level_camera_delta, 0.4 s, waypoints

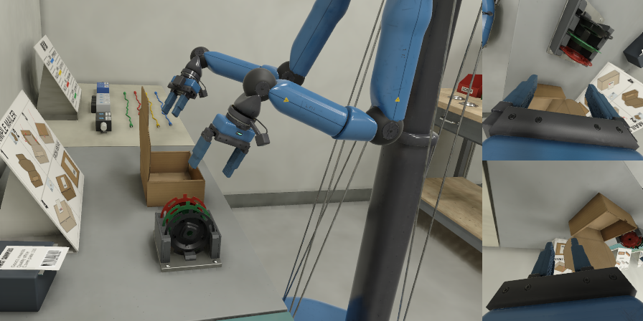R -202 396 1472, -37 75 -55, 83 0 -55, 34. L -36 394 997, -42 91 -2, -77 -37 -53, 94. Base. Camera 567, 3 35 94, 100 -9 0

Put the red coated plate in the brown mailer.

R501500499499501501500 L498513479525439515469 B500500500
